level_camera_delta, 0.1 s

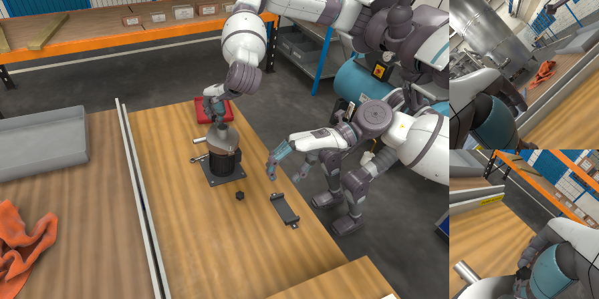R -24 625 839, 0 100 8, -58 -6 81, 20, tips 22 38 153, 30 79 155, 5 78 155. L 170 572 519, -39 89 -22, 89 43 14, 60, tips 22 -18 153, 30 -98 155, 6 -98 154. Base. Camera 1528, 1 68 73, 100 -2 0

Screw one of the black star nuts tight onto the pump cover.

R486499504496487499493t500502500i500499499m500499499 L501500500500500500501t500499500i500500500m500500501 B500500500
